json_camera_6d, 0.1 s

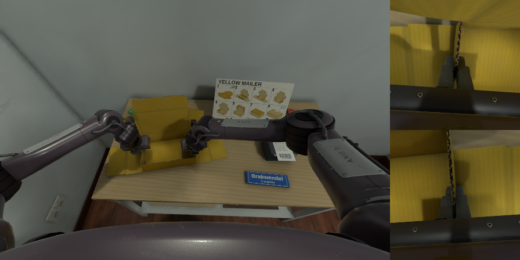R -16 83 801, -10 20 97, 98 -12 13, 2. L -250 90 756, -4 37 93, 99 -9 8, 5. Base. Head 0 54. Camera 719, 0 -58 -81
{"right": {"position": [-0.016, 0.083, 0.801], "rotation": [-0.143, -0.971, 0.189, 0.985, -0.120, 0.127], "gripper": 0.002}, "left": {"position": [-0.250, 0.090, 0.756], "rotation": [-0.112, -0.925, 0.364, 0.993, -0.088, 0.083], "gripper": 0.005}, "base": [0.000, 0.000, 0.000], "head": [0.001, 0.949]}

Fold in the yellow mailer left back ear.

{"right": {"position": [-0.012, 0.092, 0.810], "rotation": [-0.144, -0.972, 0.187, 0.987, -0.128, 0.092], "gripper": 0.000}, "left": {"position": [-0.254, 0.067, 0.718], "rotation": [-0.117, -0.920, 0.375, 0.993, -0.098, 0.069], "gripper": 0.000}, "base": [0.000, 0.000, 0.000], "head": [0.002, 0.950]}
